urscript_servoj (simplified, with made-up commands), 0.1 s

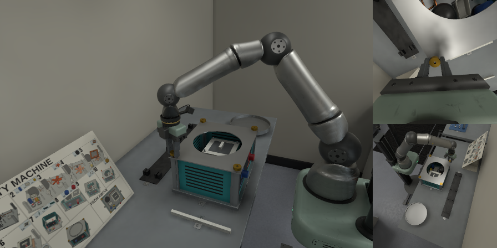R joints 9 34 36 90 -21 64 143, 570 152 189, 0 0 -100, -93 36 0, 27. Torso joints 510. Base. Camera 181 789 671, 41 -80 -44, -90 -44 -5
servoj([0.1588, 0.5848, 0.6297, 1.5684, -0.3734, 1.1099, 2.4946])
rq_move(193)
set_torso([0.510])
set_base([0.000, 0.000, 0.0000])

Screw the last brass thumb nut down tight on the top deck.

servoj([0.2060, 0.6050, 0.7036, 1.5689, -0.4220, 1.1226, 2.1374])
rq_move(162)
